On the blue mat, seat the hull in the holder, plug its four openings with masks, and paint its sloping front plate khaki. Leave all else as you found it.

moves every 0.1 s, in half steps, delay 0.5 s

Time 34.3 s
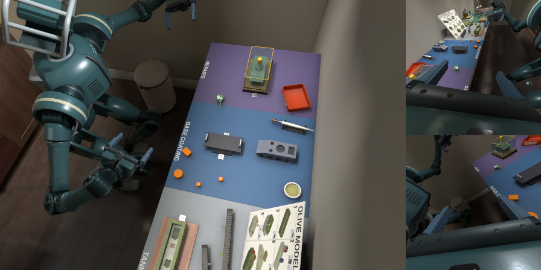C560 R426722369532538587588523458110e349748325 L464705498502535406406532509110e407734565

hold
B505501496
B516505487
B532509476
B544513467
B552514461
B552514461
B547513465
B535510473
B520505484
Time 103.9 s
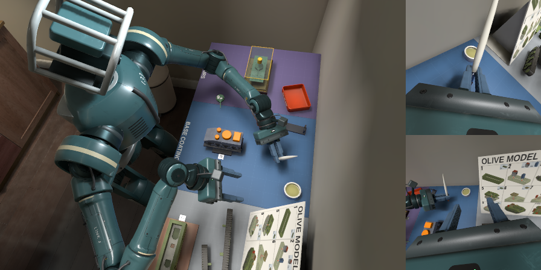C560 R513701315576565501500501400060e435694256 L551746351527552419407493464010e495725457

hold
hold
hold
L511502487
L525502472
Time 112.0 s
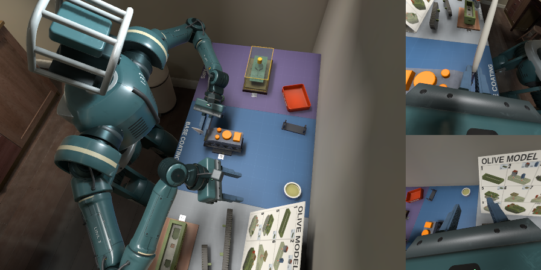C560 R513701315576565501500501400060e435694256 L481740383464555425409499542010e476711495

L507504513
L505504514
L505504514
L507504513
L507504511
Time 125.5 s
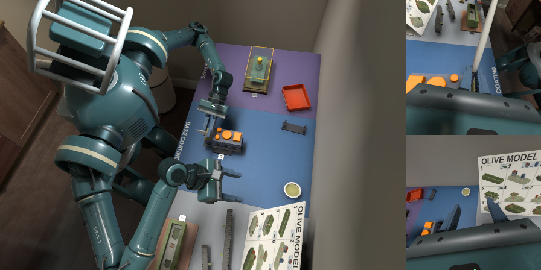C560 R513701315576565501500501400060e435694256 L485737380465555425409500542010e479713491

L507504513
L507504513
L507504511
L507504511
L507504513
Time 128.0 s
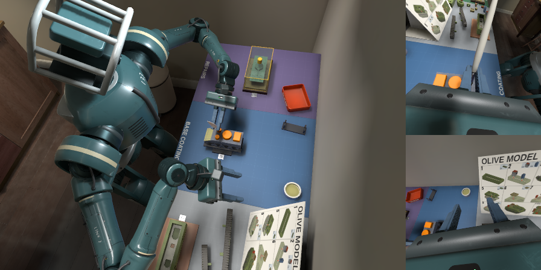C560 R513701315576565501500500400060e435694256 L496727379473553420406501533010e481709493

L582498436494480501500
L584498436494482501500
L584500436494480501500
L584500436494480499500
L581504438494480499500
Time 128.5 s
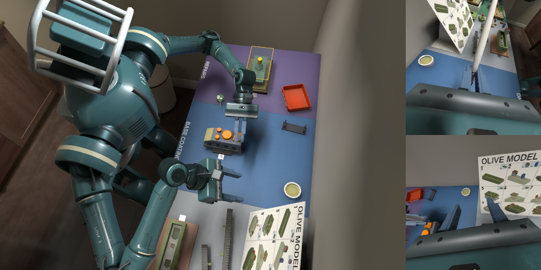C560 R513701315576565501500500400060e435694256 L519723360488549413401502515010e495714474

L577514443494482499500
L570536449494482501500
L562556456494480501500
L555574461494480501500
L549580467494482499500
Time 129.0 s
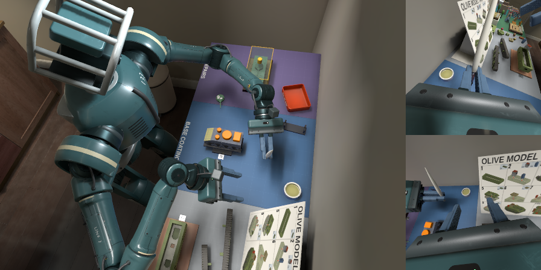C560 R513701315576565501500500400060e435694256 L541723342503544410400502497010e502715455

L542580472496484498500
L536576477498486500500
L523568486498490500500
L510556495498494500500
L504540500
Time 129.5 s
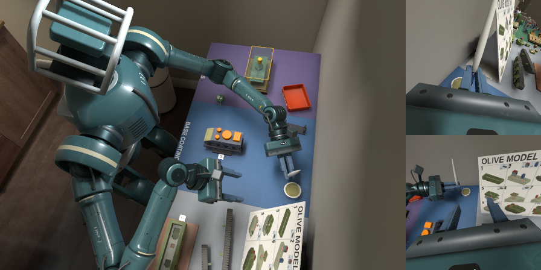C560 R513701315576565501500500400060e435694256 L557737330518539410402500481010e501720439

L502528500
L500514500
hold
hold
hold
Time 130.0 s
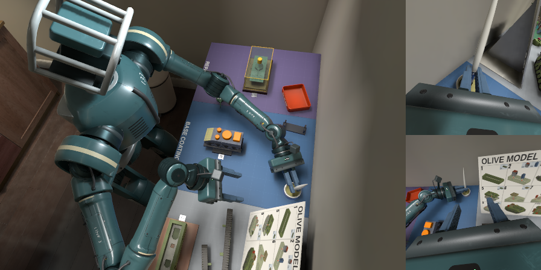C560 R513701315576565501500500400060e435694256 L562753327524537410403500474010e498725430

hold
hold
L500484500
L496466502
L483448510502504500500
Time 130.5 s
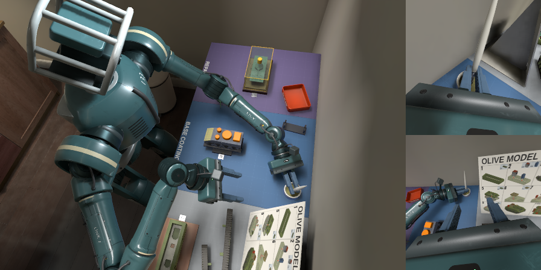C560 R513701315576565501500501400060e435694256 L562755327524537410404500474010e497726429

L468440519504510500500
L448436529506516499500
L433438538506520499500
L425440541506522499500
L424442543506524499500
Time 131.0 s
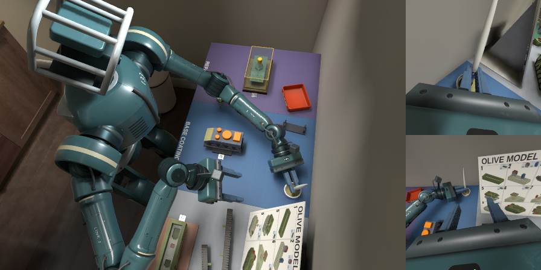C560 R513701315576565501500501400060e435694255 L561749327524538410403500474010e499724433

L422448543506524499500
L418454546506522499500
L414468550506522501500
L412484552506524501500
L407496555506524499500
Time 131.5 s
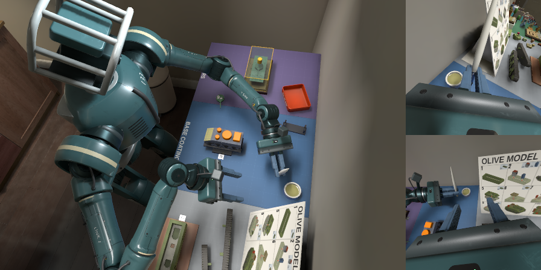C560 R513701315576565501500501400060e435694256 L546734336511542410401502489010e501720448

L403504557506524499500
L405512557508524499500
L409520555508524501500
L410526552506522501500
L410530552506522499500
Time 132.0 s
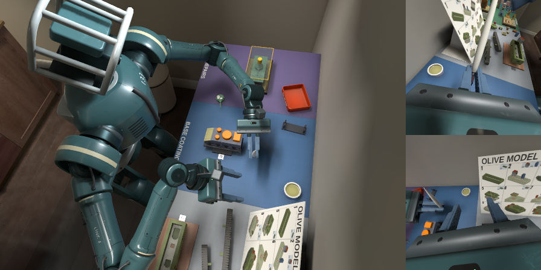C560 R513701315576565501500501400060e435694256 L523725350493547412400502510010e499716464

L416532550506522499500
L428530545506520501500
L449524533504514502500
L472518519502508500500
L491514507502504500500
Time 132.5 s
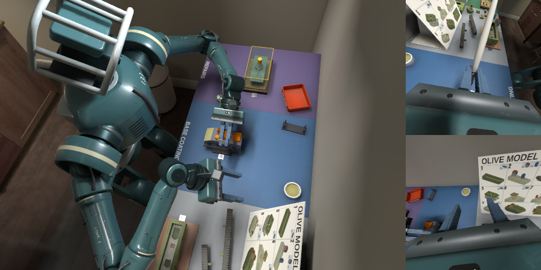C560 R513701315576565501500501400060e435694256 L498730365476553419404501529010e491714479

L500510500
L504506500
L502502500
hold
hold
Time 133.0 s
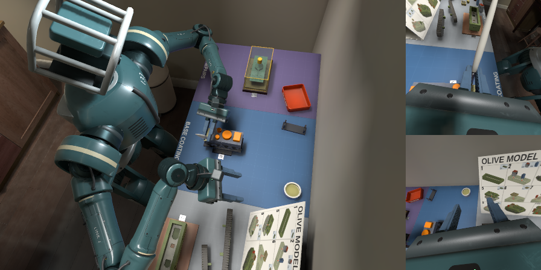C560 R513701315576565501500501400060e435694255 L484736374466556424409500541010e484713488

L504502500
L506502499
L508500497
L510500499
L510500503
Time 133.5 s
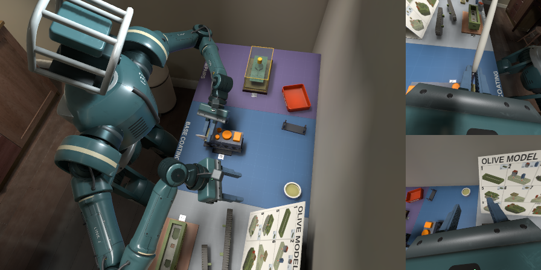C560 R513701315576565501500501400060e435694256 L484737374465556425409500542010e483714487

L509502507
L507502509
L507504511
L507504511
L507504511
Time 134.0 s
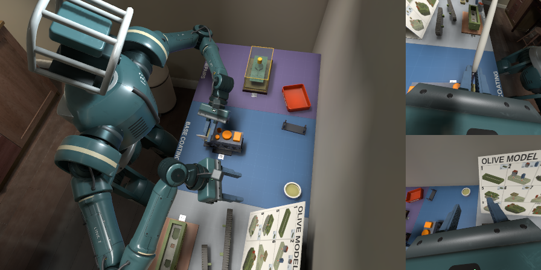C560 R513701315576565501500501400060e435694256 L485737374465556425409499542010e484714487

L507504511
L507504513
L507504513
L507504511
L507504511
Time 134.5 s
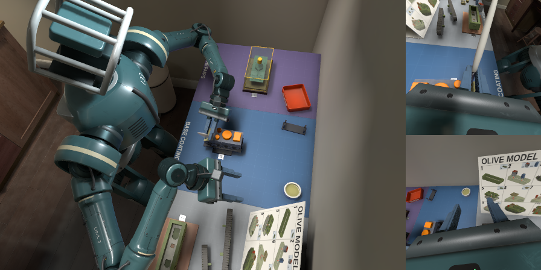C560 R513701315576565501500501400060e435694255 L486736376465555425409500542010e483713489

L507504513
L507504513
L507504511
L507504511
L507504513
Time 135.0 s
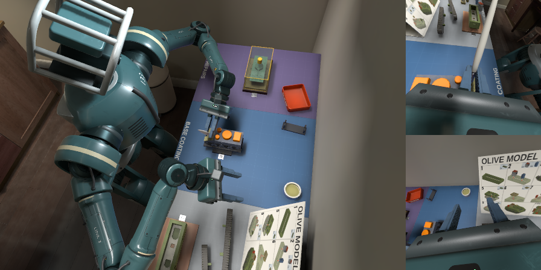C560 R513701315576565501500501400060e435694256 L487736379465555425409500542010e481712491

L507504513
L507504511
L507504511
L507504513
L507504513
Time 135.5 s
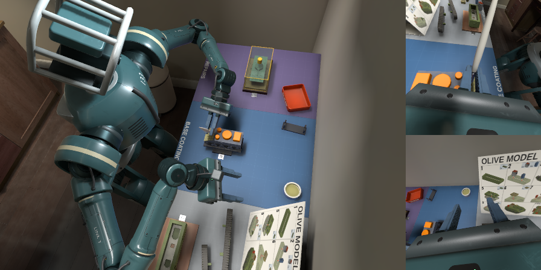C560 R513701315576565501500501400060e435694255 L487736381465555425409500542010e480710493

L507504511
L507504511
L507504513
L507504513
L505504512
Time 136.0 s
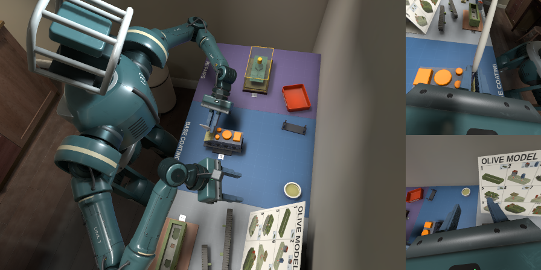C560 R513701315576565501500501400060e435694256 L488736384465555424409500542010e479709495

L503506508
hold
L498508502
L496506502
L494500505
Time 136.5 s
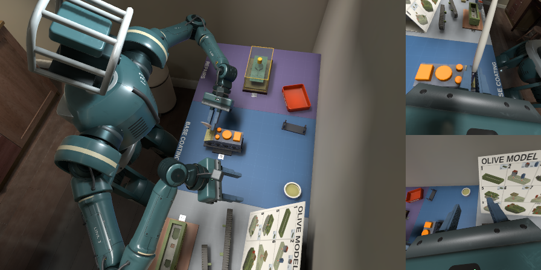C560 R513701315576565501500501400060e435694256 L489736386465555424409500542010e477707496

L490492505
L483488508
L473490515
L462490524
L454488528
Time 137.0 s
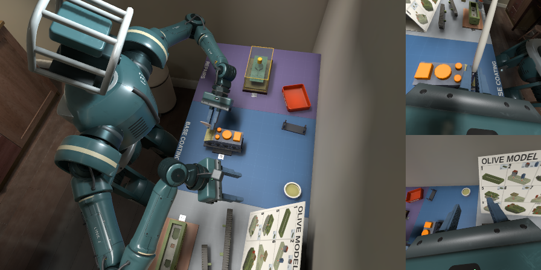C560 R513701315576565501500501400060e435694256 L488737387465556425409500542010e477707497

L458488526
L468492519
L483496510
hold
hold
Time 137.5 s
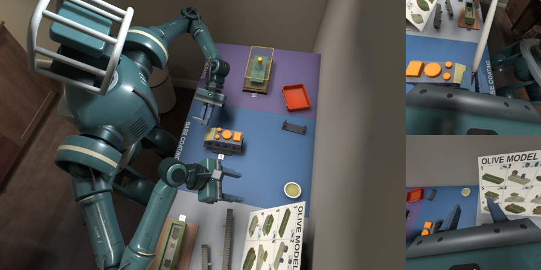C560 R513701315576565501500501400060e435694256 L481734391466556425409500542010e473702501

hold
L514504501504494502500
L528508501510488503500
L542512502515480507500
L553516505519474508500
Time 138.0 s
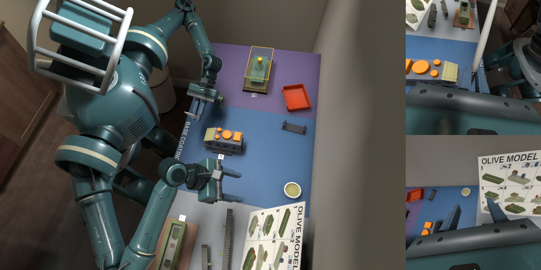C560 R513701315576565501500501400060e435694256 L476732395465556425409500542010e468695506

L559518507521472510500
L561518506523472508500
L563518504523472508500
L563518506523472510500
L561518506523470510500
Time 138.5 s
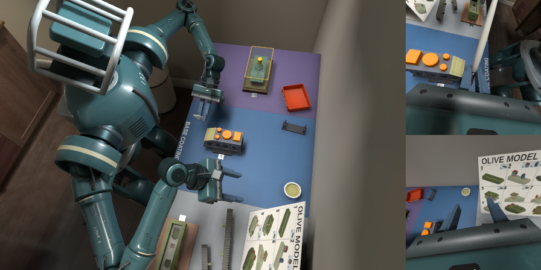C560 R513701315576565501500501400060e435694256 L484735395473563427405492529010e470697505

L559518507523470510500
L559518507521472508500
L559516507521472508500
L559516509523472510500
L559518509523470510500e537504466
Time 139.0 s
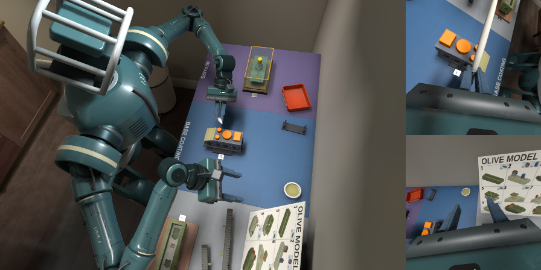C560 R513701315576565501500500400060e435694256 L501740397485576436402480500010e477701499

L559518507523470508500
L559516509523472508500
L557516509523472510500
L557516509521472510500
L557518509523472508500
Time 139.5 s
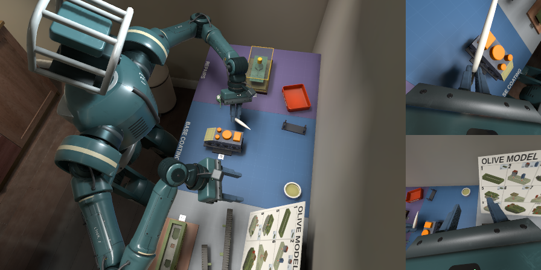C560 R513701315576565501500500400060e435694256 L515744398492586449407475473010e484704493

L559516509523472508500
L557516507523472510500
L555516507523472510500
L555516509523472508500
L555514509523472508500
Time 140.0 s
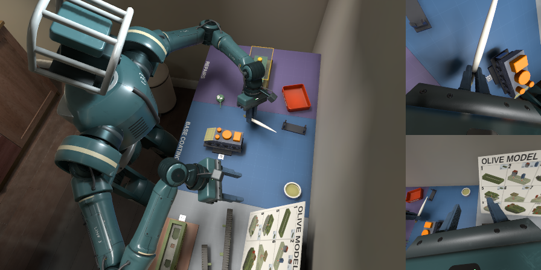C560 R513701315576565501500500400060e435694256 L531749400496594467420477444010e493705483

L555516509523472508500
L555516509521472508500
L551516507521474508500
L543518506519478506500
L529522505512484503500
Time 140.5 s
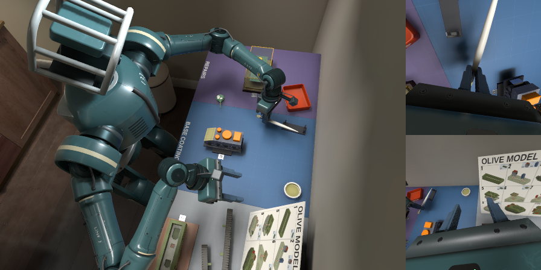C560 R513701315576565501500500400060e435694256 L546753403493599487440486421010e502704469

L514526503506492501500
L506524501
L502518500
L500510500
hold
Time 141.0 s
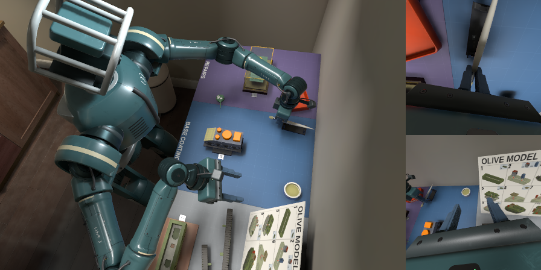C560 R513701315576565501500501400060e435694256 L560759404487599504461499408010e509701450

hold
hold
L500500500500498500520
hold
L500500500500500500500
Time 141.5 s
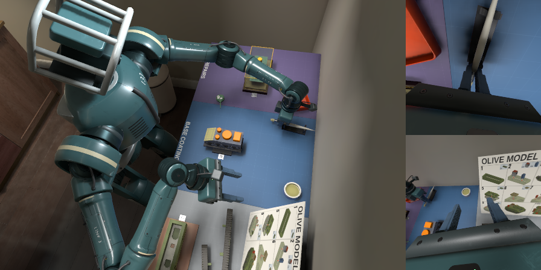C560 R513701315576565501500501400060e435694256 L561763405487599505462500407010e509702448

hold
L500498498
L500484500
L496466500
L484446503
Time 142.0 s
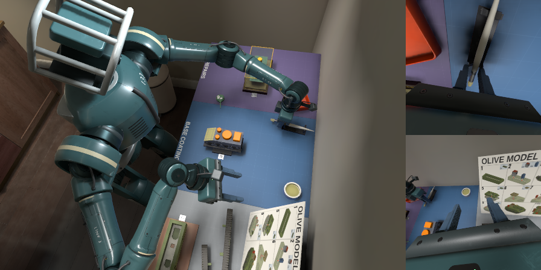C560 R513701315576565501500501400060e435694256 L561763405487599505463500407027e509703448

L470432507
L457422512
L449424515500500500540e493476551
L455438512e494468545
L467456509e497466532
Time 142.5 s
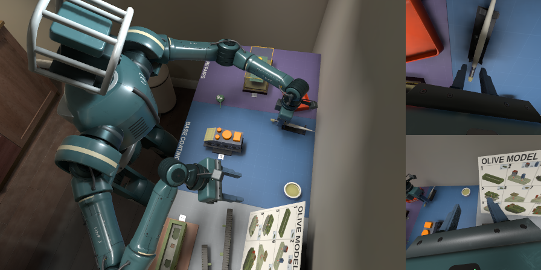C560 R513701315576565501500501400060e435694256 L559756405487599505463500407030e509700451

L480478504e499478516
hold
hold
hold
hold
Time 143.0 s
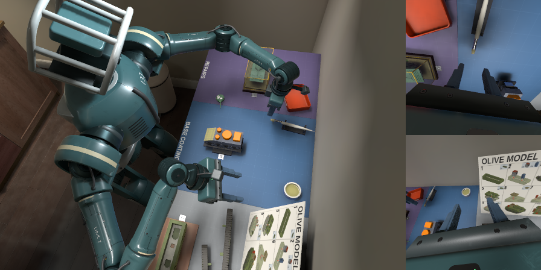C560 R513701315576565501500501400060e435694256 L548739408488599505463500407052e508693463

hold
hold
hold
hold
hold
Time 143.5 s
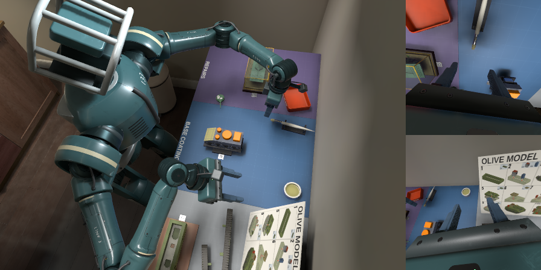C560 R513701315576565501500501400060e435694256 L547738408487599505463500407070e508692463

hold
hold
hold
hold
hold
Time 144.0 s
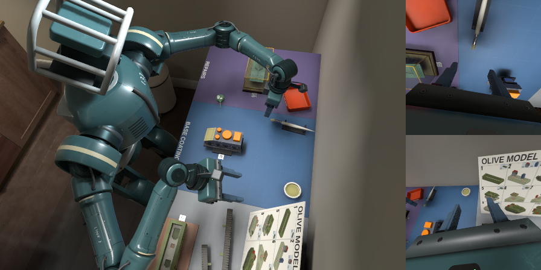C560 R513701315576565501500501400060e435694256 L547738408487599505463500407070e508692463

hold
hold
hold
hold
hold
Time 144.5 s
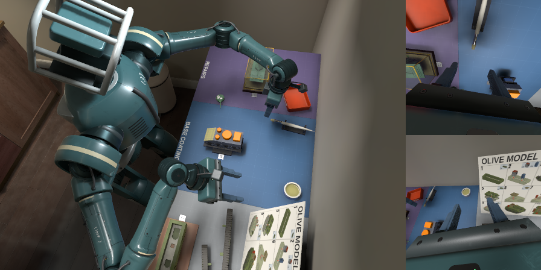C560 R513701315576565501500501400060e435694256 L547738408487599505463500407070e508692463

hold
hold
hold
hold
hold
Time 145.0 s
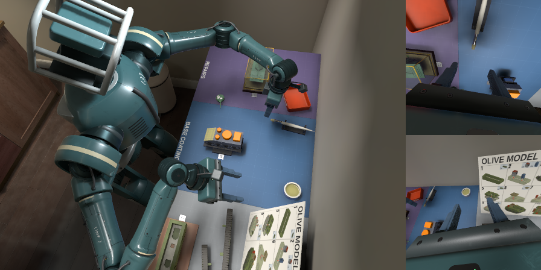C560 R513701315576565501500501400060e435694256 L547738408487599505463500407070e508692463

done
